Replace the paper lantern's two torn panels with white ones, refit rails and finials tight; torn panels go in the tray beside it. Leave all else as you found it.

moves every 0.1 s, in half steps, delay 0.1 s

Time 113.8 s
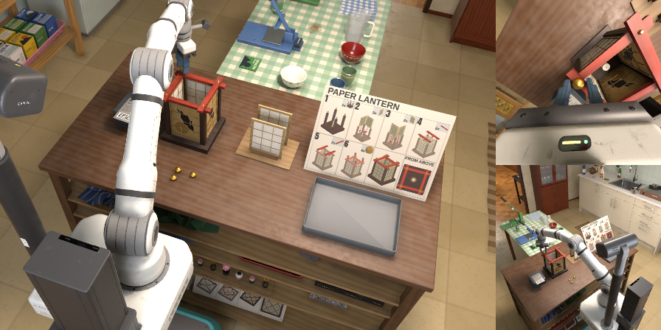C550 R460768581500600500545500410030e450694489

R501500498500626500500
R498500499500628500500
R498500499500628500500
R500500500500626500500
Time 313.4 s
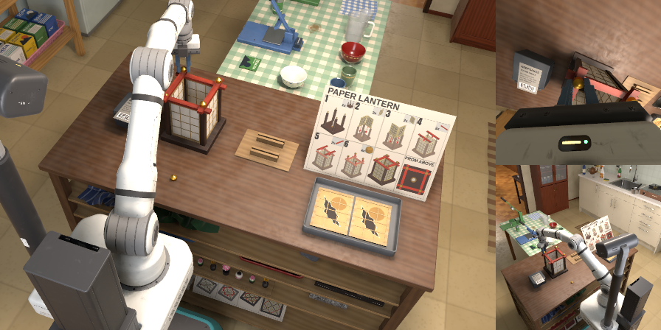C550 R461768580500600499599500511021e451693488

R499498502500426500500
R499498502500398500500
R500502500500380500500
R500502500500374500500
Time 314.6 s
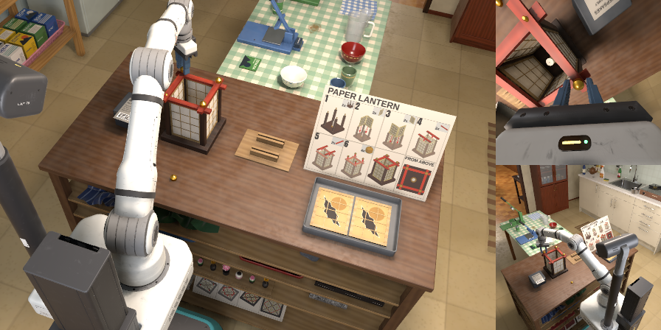C550 R460768580500600500431500572031e451693489

R501498498500374500500
R500500500500374500500
R500500500500374500500
R500500500500374500500
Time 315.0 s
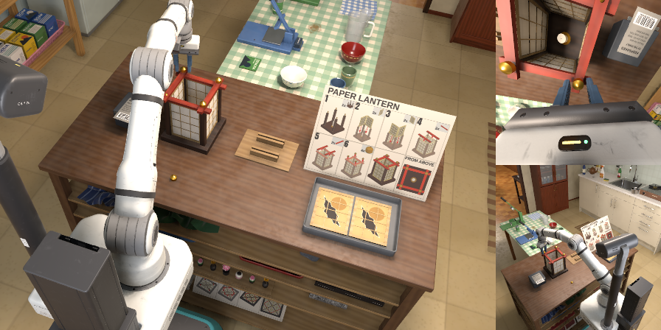C550 R461768580500600500400500492031e451693489

R500498500500372500500
R500498500500372500500
R501500498500374500500
R501500498500374500500
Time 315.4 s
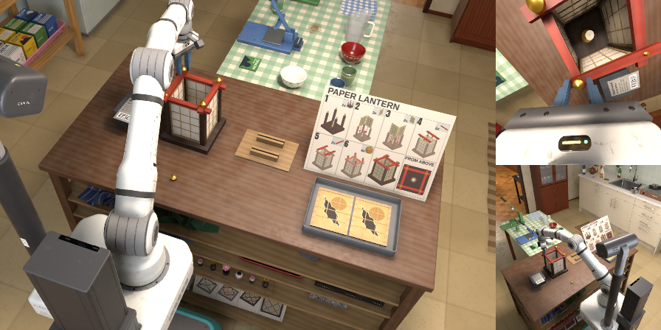C550 R461768580500600500444499417031e451693489

R500500500500386500500
R500498500500406500500
R498500499500452500469
R498498499500510500500
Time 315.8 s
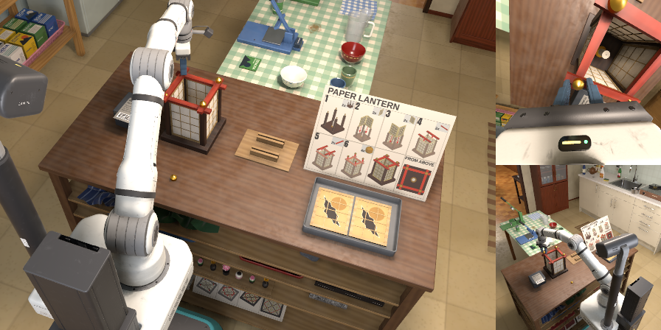C550 R461768580500600499519499402031e451693489

R500498500500564500500
R500500500500602500500
R501500498501620498500
R501500498500626500500
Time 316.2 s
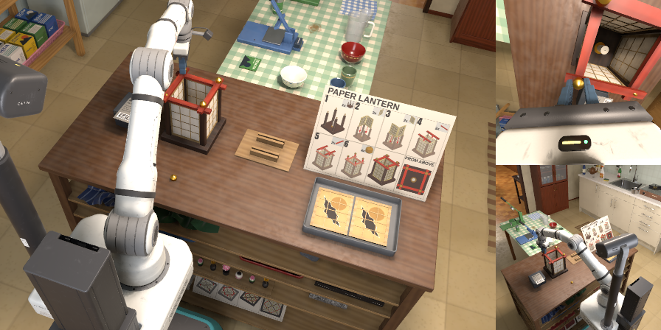C550 R460768580500600499487499401021e451693489

R501500498500628500500
R501500498500628500500
R501500498500626500500
R499500497500626500500
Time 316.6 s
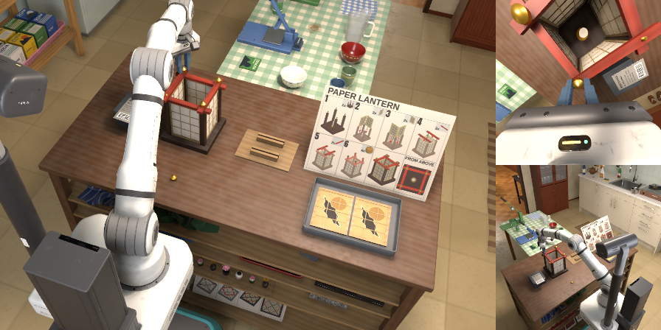C550 R461768581500600500415500448021e451693489

R499500497500626500500
R499500497500626500500
R499500497500628500500
R499500497500628500500
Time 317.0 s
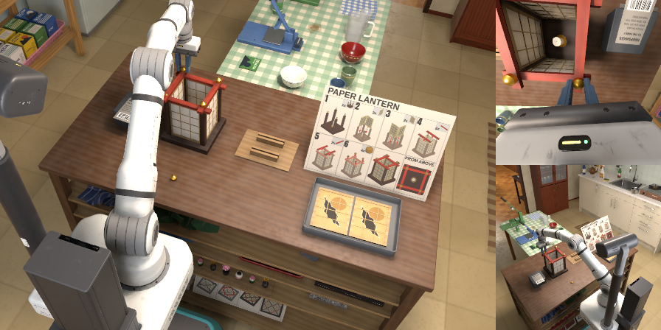C550 R461768581500600500405500532021e451693489

R499500497500626500500
R498500499499626502500
R497500498499626502500
R498500499500628500500
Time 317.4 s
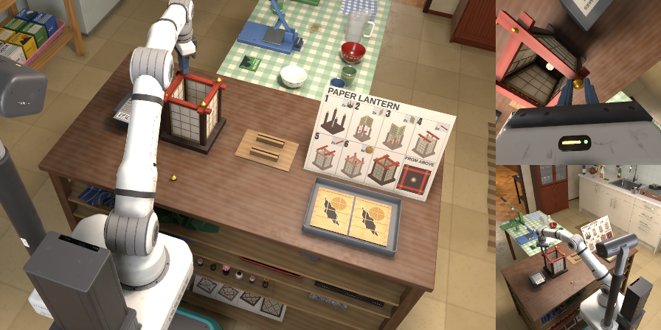C550 R461768581500600500465500594021e451693489

R498500499500626500500
R498500499500626500500
R497500501500626500500
R497500501500628500500
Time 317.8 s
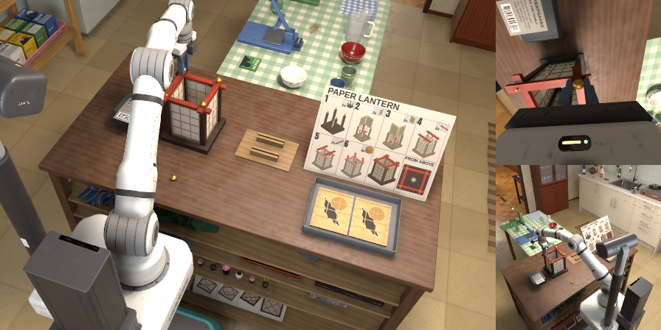C550 R461769580500600500551500586021e451693489

R497500501500616500500
R497500501500594500500
R499500502500562500500
R499500502500530500500
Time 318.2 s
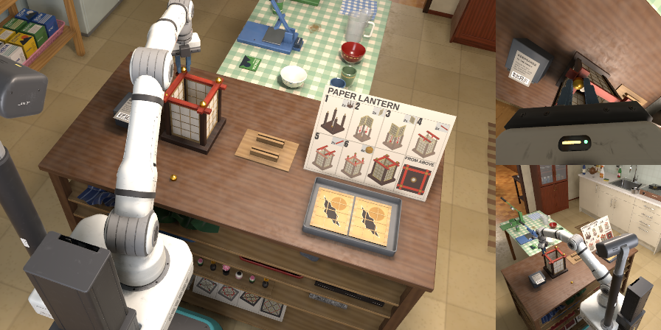C550 R461769580500600499597500524021e451693489

hold
hold
R499498502500472500510
R499498502502440501500
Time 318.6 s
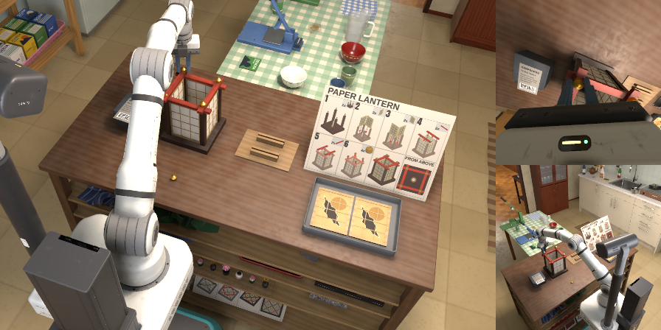C550 R461769580500600499599500511021e451693489

R499500502502408501500
R500500500500386500500
R501500498500376500500
R500500500500374500500
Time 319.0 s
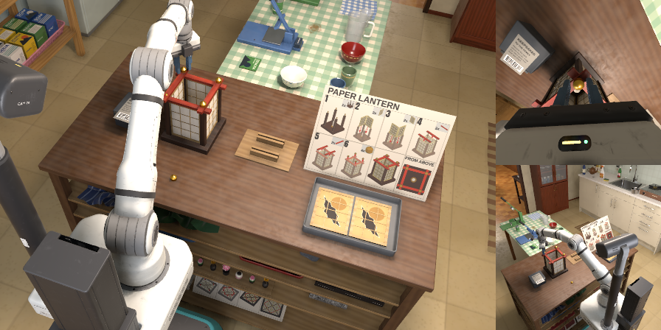C550 R461769580500600500578500563031e451693489

R501498498500374500500
R500500500500372500500
R500500500500372500500
R500500500500374500500
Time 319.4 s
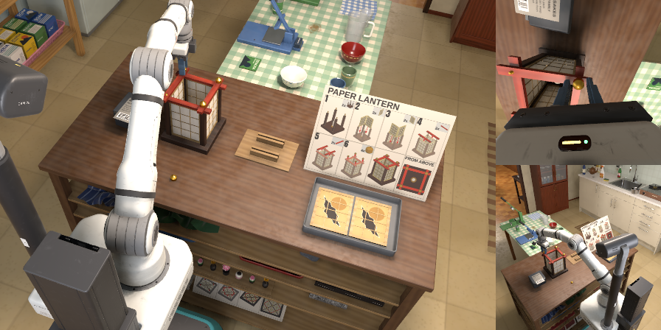C550 R461769580500600500501500600031e451693489

R501498498500374500500
R500498500500374500500
R500500500500374500500
R498500499500374500500
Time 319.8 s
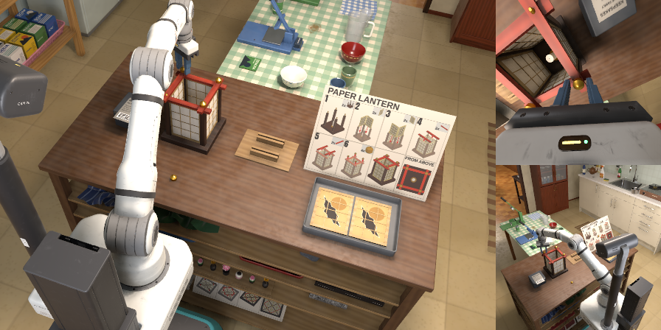C550 R461768580500600500423500564031e451693489

R498500499500372500500
R500498500500372500500
R500500500500374500500
R500500500500374500500
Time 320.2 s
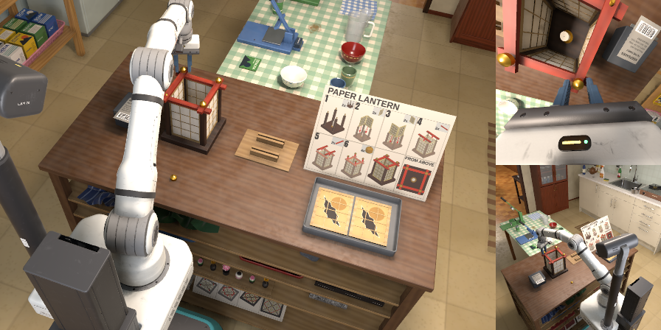C550 R461768580499600500402499481031e451693489

R501498498500374500500
R501498498501374498500
R500500500501374498500
R498500499500376500500
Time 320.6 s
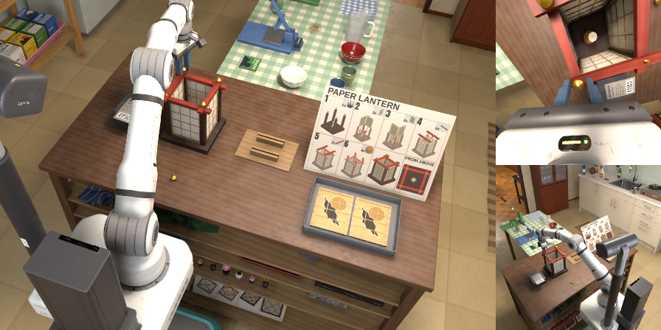C550 R461768580500600500452499412031e451693489

R500500500500394500500
R500500500500424500469
R500498500500482500500
R500500500500538500500
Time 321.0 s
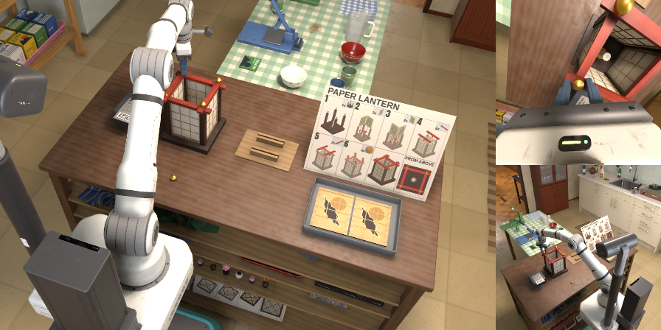C550 R461769580500600500523500403031e451693489

R500500500500586500500
R501500498500614500500
R501500498500626500500
R501500498500626500500
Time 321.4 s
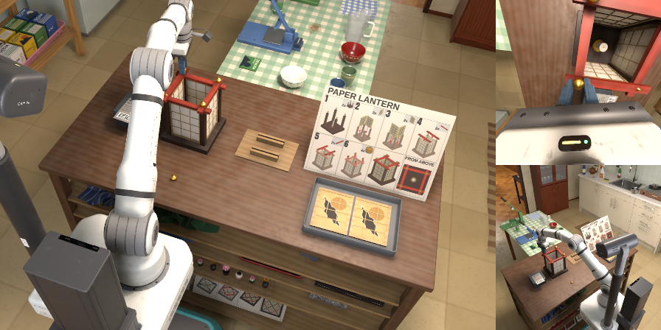C550 R461768580500600500476500403020e451693489

R501500498500626500500
R501500498500626500500
R501500498500628500500
R499500497500628500500
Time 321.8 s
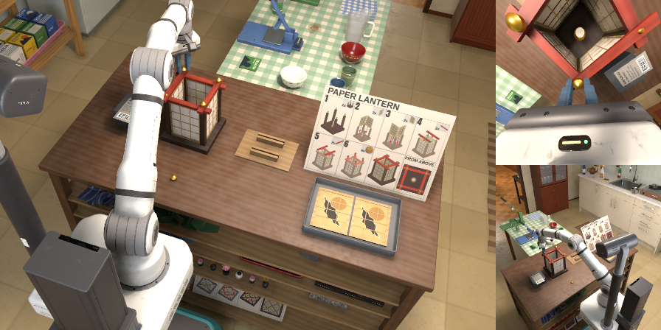C550 R461769581500600500410500457020e451693489

R499500497500626500500
R499500497500626500500
R499500497500626500500
R499500497500628500500
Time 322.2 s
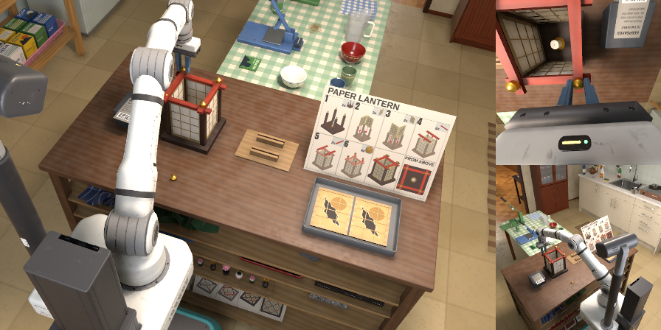C550 R461769581500600500410500543020e451693489

R498500499500626500500
R498500499500626500500
R498500499500626500500
R498500499500628500500
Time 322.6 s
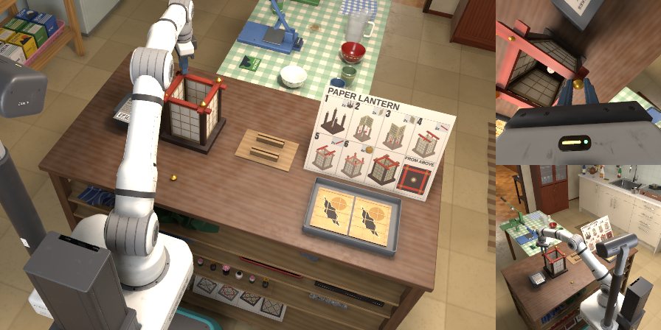C550 R461769580500600500476500597020e451693489

R498500499500628500500
R498500499500626500500
R498500499500626500500
R498500499500624500500
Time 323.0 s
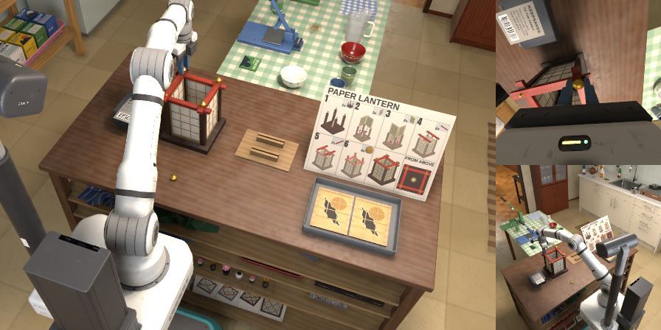C550 R461769580500600500560500580020e451693489

R498500499500606500500
R500500500500580500500
R500500500500544500500
R500500500500518500500
